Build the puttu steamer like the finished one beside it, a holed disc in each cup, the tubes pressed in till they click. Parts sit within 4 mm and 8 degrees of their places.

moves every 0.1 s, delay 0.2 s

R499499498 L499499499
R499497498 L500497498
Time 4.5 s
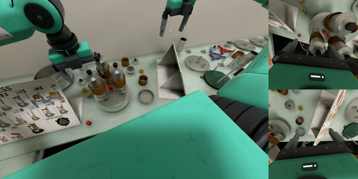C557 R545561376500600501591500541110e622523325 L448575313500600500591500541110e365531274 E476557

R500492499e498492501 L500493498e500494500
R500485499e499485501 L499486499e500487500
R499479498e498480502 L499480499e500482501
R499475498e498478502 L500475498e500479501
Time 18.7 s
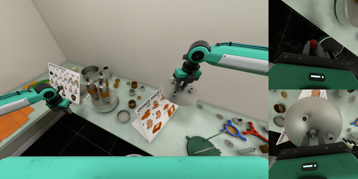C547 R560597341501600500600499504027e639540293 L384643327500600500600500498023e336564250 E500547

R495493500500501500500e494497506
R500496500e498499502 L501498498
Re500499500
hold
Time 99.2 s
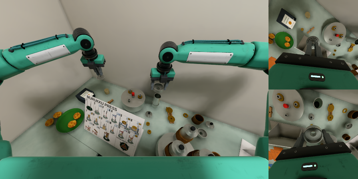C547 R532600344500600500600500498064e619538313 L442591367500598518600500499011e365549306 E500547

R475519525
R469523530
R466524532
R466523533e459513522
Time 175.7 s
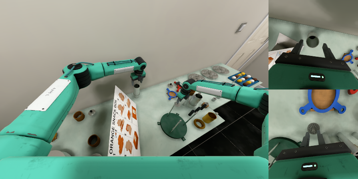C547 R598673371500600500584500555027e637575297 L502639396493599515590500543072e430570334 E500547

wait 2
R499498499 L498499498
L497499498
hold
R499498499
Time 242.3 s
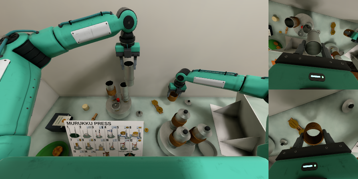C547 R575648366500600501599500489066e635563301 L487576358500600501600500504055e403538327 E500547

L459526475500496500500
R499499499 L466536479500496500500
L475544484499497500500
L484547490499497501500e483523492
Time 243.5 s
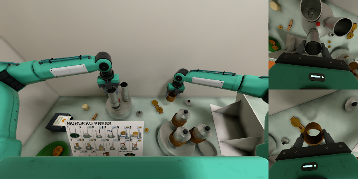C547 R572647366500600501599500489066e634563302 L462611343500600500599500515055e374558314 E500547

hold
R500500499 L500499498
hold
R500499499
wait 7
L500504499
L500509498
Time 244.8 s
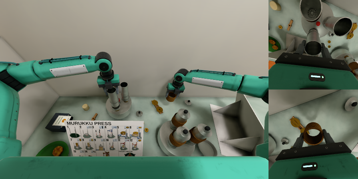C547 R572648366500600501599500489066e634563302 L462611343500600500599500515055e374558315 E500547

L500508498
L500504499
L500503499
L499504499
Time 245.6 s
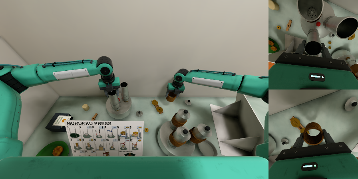C547 R572648366500600501599500489066e634563302 L462617343500600500599500515055e374561315 E500547

hold
hold
L499502499
L499506499
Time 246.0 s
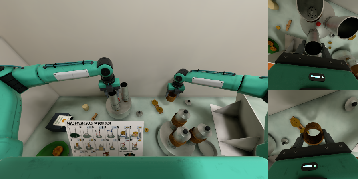C547 R572648366500600501599500489066e634563302 L462618343500600500599500515055e374561315 E500547

L500507499
L500507499
L500510499
L499514499
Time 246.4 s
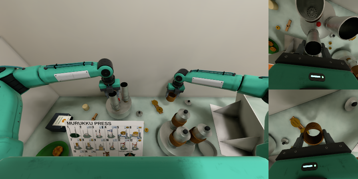C547 R572648366500600501599500489066e634563302 L462619343500600500599500515055e374562315 E500547

L499517499
L499519499
hold
L499516499
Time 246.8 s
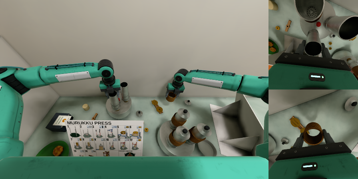C547 R572648366500600501599501489066e634563303 L462620344500600500599500514055e374563316 E500547

hold
hold
L499508499
L499501499
L499498499
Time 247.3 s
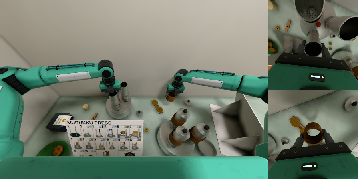C547 R572648367500600501599501489066e634563303 L462620344500600500599500515055e374563316 E500547

L499495498
L499493497
L500493497e500493501
L500495498e501495501
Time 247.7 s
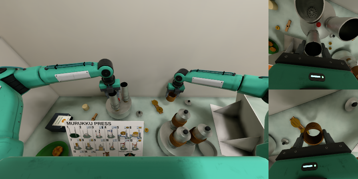C547 R572647366500600500599500489066e634563302 L462619343500600500599500515055e374562314 E500547

hold
hold
hold
hold
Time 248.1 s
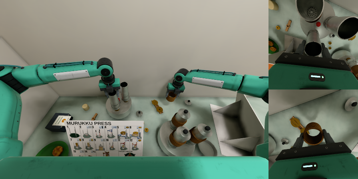C547 R572647366500600501599500489066e634563302 L463618343500600500599500515055e374561315 E500547

L499501498
L499504499
L499504499
L500502499
L500501498
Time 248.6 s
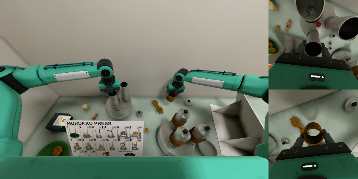C547 R572647366500600501599500489066e634563302 L462620343500600500599500515055e374561314 E500547

hold
hold
hold
L499500499499500500513
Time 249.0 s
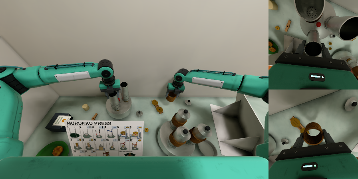C547 R572647366500600501599500489066e634563302 L462620343500600500599500515055e374562315 E500547

hold
hold
hold
R497497499 L500498499
R492493499500499499500 L500495499
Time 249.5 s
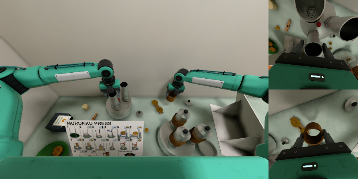C547 R572647366500600501599500489066e634563302 L462620343500600499599500515068e374562315 E500547

R482486498 L500489499
R470478498500499500500 L499482499
R463473498500498500500 L499476498
R459470498e479487520 L499472498e502495501
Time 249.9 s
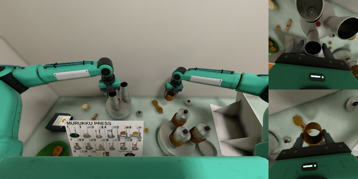C547 R565642366500600500600500491066e631561305 L462616343500600499599500515068e374560315 E500547

R457468498500499500500e476485521 L496473499501500500495e498486498
R456468498500498500500e474487521 L491479499
R457469497e473487520 L483484499500500500486
R457468498500499500500 L474490499
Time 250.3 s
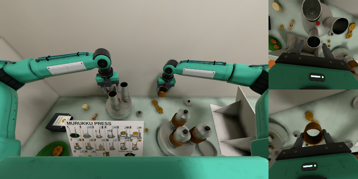C547 R549630365500600500600500493066e625556311 L461606343500600500599500515063e374556314 E500547

R456468499500498500500 L467494499500500500491
R457469498 L464498499
R458469498500498500500e468485516 L464500498500500500491
R458469498e466484515 L465501498
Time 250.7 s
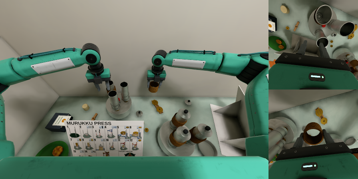C547 R529616365501600500600499495066e612550320 L449602343500600500599500515045e366554307 E500547

R457468498500499501500e464485514 L465502499500501500497
R458469498500498501500e463485512 L466504499
R458469498500498500500 L469504499
R457470498 L475503498
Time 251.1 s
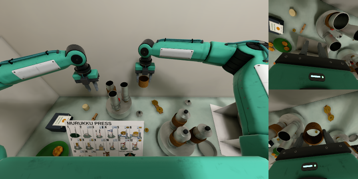C547 R510603364500600500600500498066e598543326 L434603343501600500599499514033e356556296 E500547

R456476498500499500500 L482501499
R456483498500498500500 L489500499
R462498498e462499506 L495500499
R472516498501499501500e473506505 L499499499
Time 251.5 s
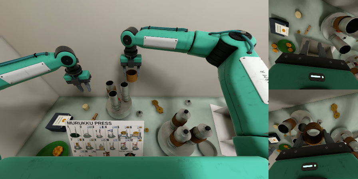C547 R491591364501600500600499500066e580537331 L423605343501600500599499514033e350557287 E500547

R484524498501499501500
R494520499
R500512499500499500500
R501505498
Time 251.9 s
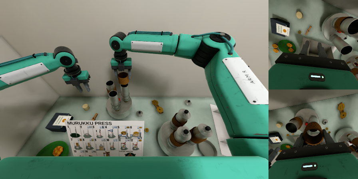C547 R479599363500600500600500502066e568540333 L422605343500600500599500514033e349557286 E500547

hold
hold
hold
hold
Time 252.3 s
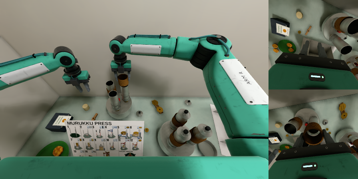C547 R479600363501600500600499502066e567541333 L422605343500600500599500514033e349557286 E500547

R502499499
R503499499 L503499499
R503499499
hold
hold
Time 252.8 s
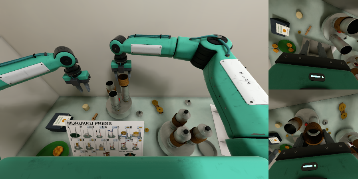C547 R480600363501600500600499502066e568541333 L423605343500600500599500514033e349557286 E500547

hold
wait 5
R502503498500500501500
R502508498
R502508499
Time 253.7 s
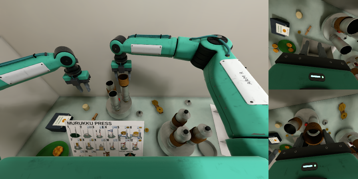C547 R480601363500600500600500502066e568541333 L423605343500600500599500514033e350557286 E500547

R502505499
R501503499
R501504499
R501504499
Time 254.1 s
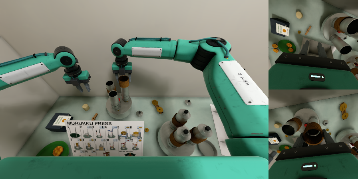C547 R480604363500600500600500502066e568543333 L423605343500600500599500514033e349557286 E500547

R501504499
R501504499
R501504498
R501502498
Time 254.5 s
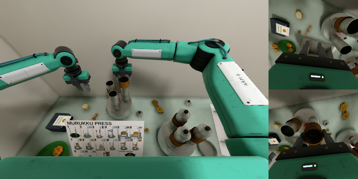C547 R480606363500600500600500502066e568544334 L423605343500600500599500514033e349557286 E500547

hold
hold
R502505499
R502513499
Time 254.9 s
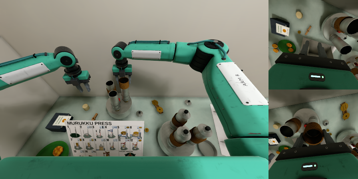C547 R480607363500600500600500502066e568545334 L423605343500600500599500514033e350557286 E500547

R501526499e497513502
R501535499e497517502
R501536499e498521502
R501532498e496519502
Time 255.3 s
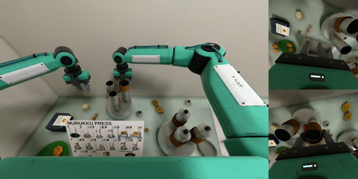C547 R480618364500600500600500502066e568550335 L423605343500600500599500514033e350557286 E500547

R501522498
R501513499
R501506499
hold
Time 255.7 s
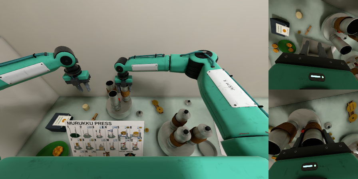C547 R480628363500600500600500502066e567555335 L423605343500600500599500514033e350557286 E500547

hold
R501499499500500500514
hold
hold
hold
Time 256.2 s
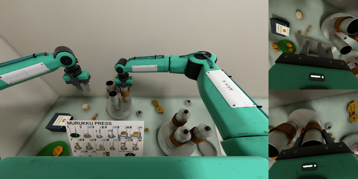C547 R480629364500600500600500502079e567556335 L423605343500600500599500514033e350557286 E500547

R501497498
R501491498 L502495499500501500500
R501483499 L503489499500503500500
R501470499 L508482499500505501500
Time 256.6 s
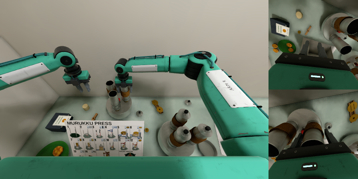C547 R480629363500600500600500502080e567556335 L423605343500600500599500514033e350557286 E500547

R502458499e501479498 L515478499500508500500e508489512
R503453500e502476497 L526479499500510500500
R507456499500500500495e506478496 L535484499500512500500
R522472501500501500500e517486496 L541492500500512500500
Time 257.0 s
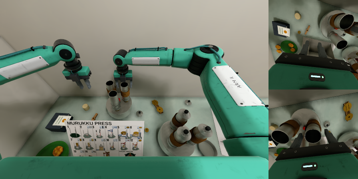C547 R480612363500600500600500502080e569547334 L429596343500600500600500502033e353553292 E500547

R538489503500501500495e532496495 L543497500500512500500
R548502503500501501500e539503494 L544501500500513500500
R552510502500501500495e544507491 L543504500501512500500
R552514502500501500500e541509490 L542506499501512500500
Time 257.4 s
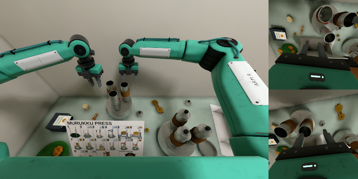C547 R492605365500600500600500501070e577543332 L445594343500600500599500485033e361551302 E500547

R551515502500502500495e540510488 L541507499500512500500
R552516502e539510486 L541507499500512500500
R552517503499501500495e538510484 L541507500500513499500
R551517503500501500500 L541507500500513499500
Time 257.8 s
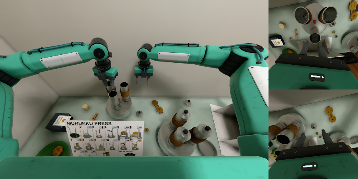C547 R517612366499600500600501499060e601547325 L466598344500600500594500465033e378551316 E500547

R551517502500501499495 L541507500500512500500
R551516502500501499500 L540509499500512500500
R551516503500502500496e530509480 L539512499501512500500
R550517503e527508480 L537516500501512499500
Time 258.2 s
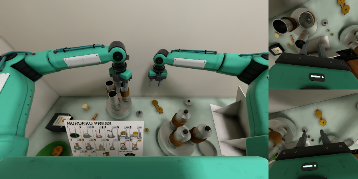C547 R537619368500600500600500498050e613550319 L481601344500600499586500449033e389552324 E500547

R550516503500501500495e526508479 L535520500500512499500
R550516503e523509480 L531525500500512500500
R550516503500502499495 L527529499501512500500
R550517503 L521534499500512499500
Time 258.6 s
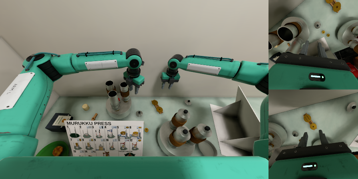C547 R560627370499600500600501496041e627555309 L498609345500600500575500434033e404556330 E500547

R549516503501501500497 L515536499500513499500
R549516503501501500500e514506482 L509538499501513499500e510519501
R550515503500502499500 L506539499501512499500
R549515503 L502540499500512500500
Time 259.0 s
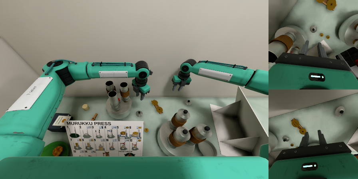C547 R582635371499600500600501494033e636559299 L507626345500600500561500420033e414565333 E500547

R549518503500501500500 L500541499500512500500
R549519503 L500540499500512500500
R547522502501501499500 L499540499500512500500
R542528502501502499500e501509498 L499540499501512499500e505519498
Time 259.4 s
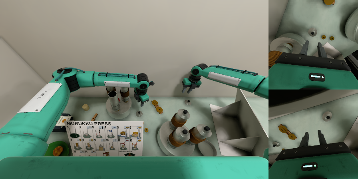C547 R608645373499600499600501492033e643563291 L508647345500600500543500410033e417577332 E500547

R537534502 L499539499501511499500e506517498
R524538502500501500500 L499535499500507500500
R511540500 L499529499
R502532499 L499520499
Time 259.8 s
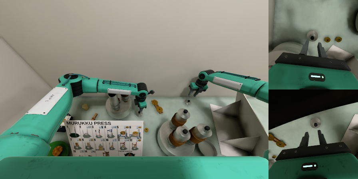C547 R624659375499600500599501490033e642568290 L508663345500600500528500404033e419584331 E500547

R499519499 L498512499
R498508500 L496510497
R497502501
hold
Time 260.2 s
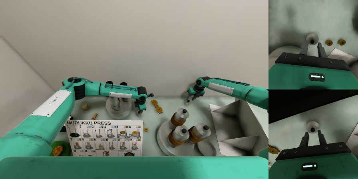C547 R624670376499600500599501489033e639573295 L508668347500600501528501404033e419588332 E500547

hold
hold
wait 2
R498498501
R497498502
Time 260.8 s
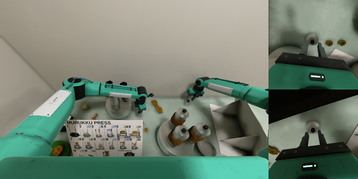C547 R624670376499600500599501489033e639573295 L508668348500600501528501404033e419588332 E500547

R495498503
hold
hold
hold
R499502501 L494510497
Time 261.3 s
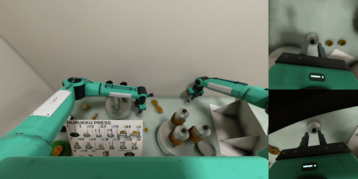C547 R623670377499600500599501489033e639573295 L508668347501600501528501404033e419588332 E500547

R499506501 L493515497
R498500501 L498500501500500500500
hold
L498500500500500500500
